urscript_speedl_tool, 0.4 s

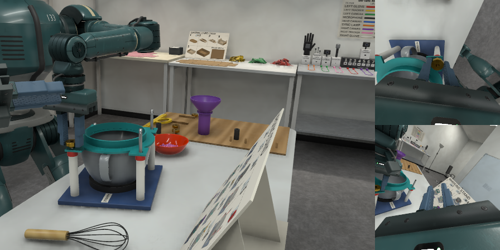R -217 132 579, 79 1 61, 44 -71 -55, 20. L -256 285 770, -1 100 -1, -96 -1 27, 29. Base. Camera 439, 1 29 96, 100 -4 0

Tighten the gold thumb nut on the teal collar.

speedl(in_tool([0.000, 0.000, 0.000, 0.00, 0.00, 0.00]), a=5) # right
rq_move(209) # right
speedl(in_tool([0.004, 0.007, 0.000, -0.01, 0.01, 0.02]), a=5) # left
rq_move(255) # left
set_base([0.000, 0.000, 0.000])
